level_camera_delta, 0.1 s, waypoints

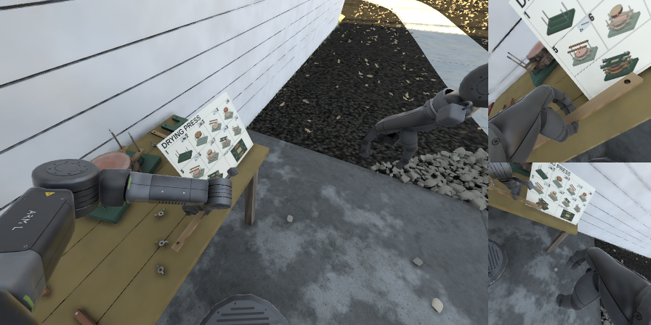R 352 349 342, 12 98 -17, -59 21 78, 60, tips 15 9 124, 24 84 125, 6 84 125, -10 41 66, -22 39 60. L -149 615 342, 1 100 0, 88 -1 -48, 18, tips 15 -29 124, 24 -62 125, 7 -62 125, -10 -41 58, -20 -38 54. Base. Camera 685, 0 73 68, 100 0 0

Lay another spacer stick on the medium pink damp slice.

R500500500500500500499t500501500i500500501m500500500r500500500l500500498 L470390520500500500484t501493498i499505498m500503499r500500500l501500501 B500500500
